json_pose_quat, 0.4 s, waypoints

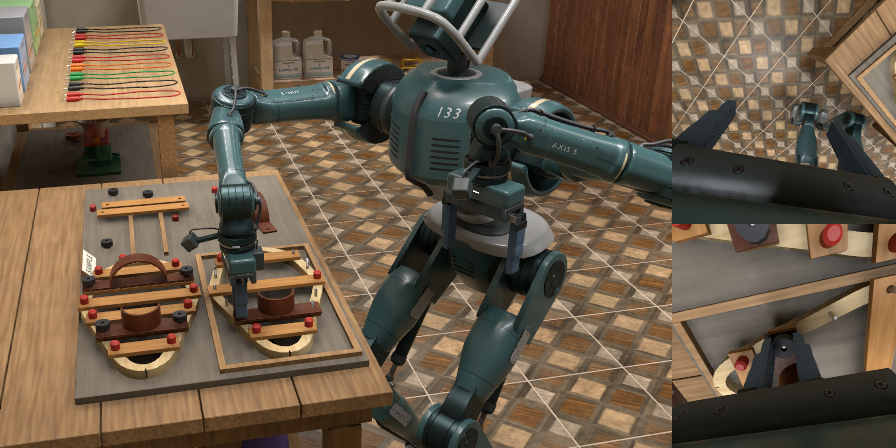R 524 -78 62, 0 1 -100, -48 -88 -1, 23. L 380 342 274, 0 0 -100, 0 -100 0, 110. Base. Camera 1371 1055 855, -63 -66 -41, -72 69 0
{"right": {"position": [0.524, -0.078, 0.062], "rotation": [0.003, -0.968, 0.249, -0.002], "gripper": 0.023}, "left": {"position": [0.380, 0.342, 0.274], "rotation": [0.001, 1.000, 0.000, 0.002], "gripper": 0.110}, "base": [0.000, 0.000, 0.000]}

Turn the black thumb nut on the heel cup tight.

{"right": {"position": [0.524, -0.077, 0.062], "rotation": [0.005, -0.739, 0.673, 0.005], "gripper": 0.000}}
